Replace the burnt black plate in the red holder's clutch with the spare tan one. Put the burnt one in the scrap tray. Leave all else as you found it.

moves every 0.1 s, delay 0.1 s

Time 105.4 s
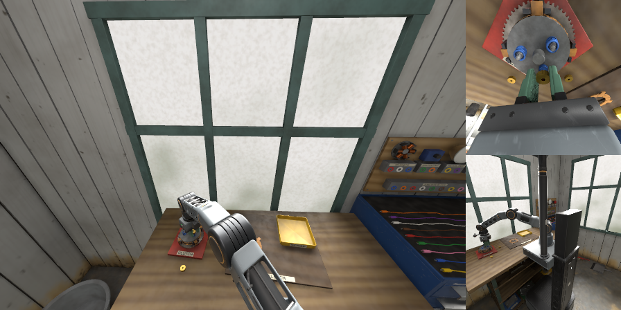C528 R451673375500600500567500574022e497593311

R500500500500471500500
R500500500500456500500
R500500500500447500500
R500500500500442500500
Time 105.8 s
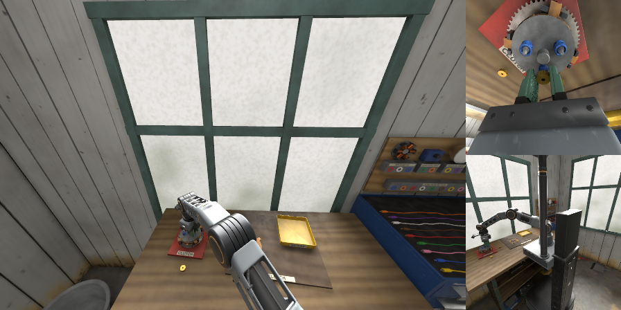C528 R451673375500600500537500593023e497593311

R500499500500441500500
R500499500500441500500
R500499500501441500500
R500500500501441500500
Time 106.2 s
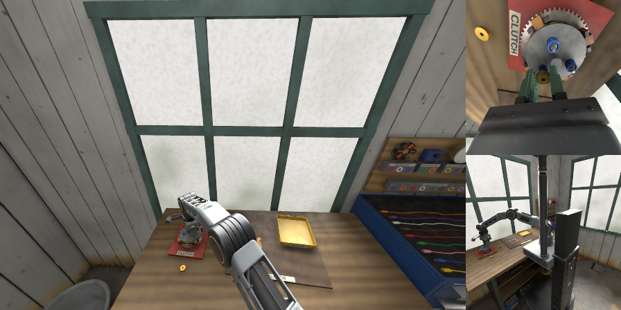C528 R451673375500600500448500586023e498592311

R500500500500441499500
R500500500500440499500
R500500500500440500500
R500500500500441500500
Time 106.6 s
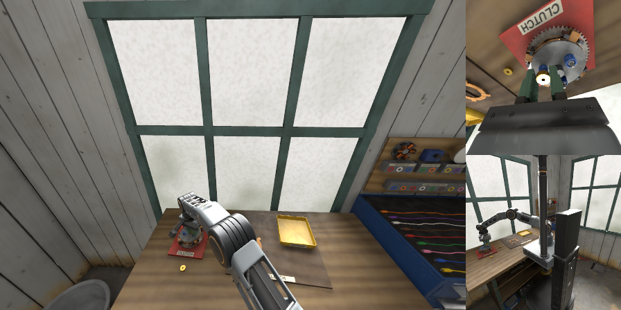C528 R451673375500600500404500529022e497593311

R500500500500442500500
R500500500500442500500
R500500500500441499500
R500499500501441499500
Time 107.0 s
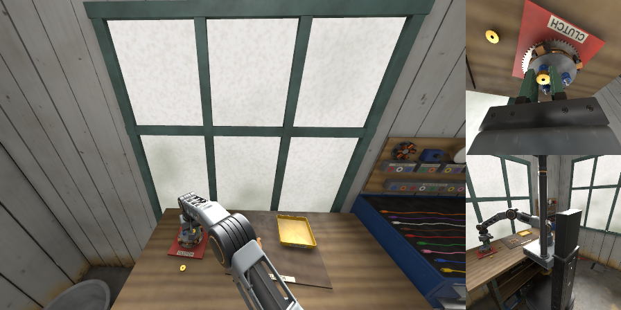C528 R451673375500600500414500448022e497592311

R500499500501442500500
R500499500501442500500
R500500500501442499500
R500500500501442499500
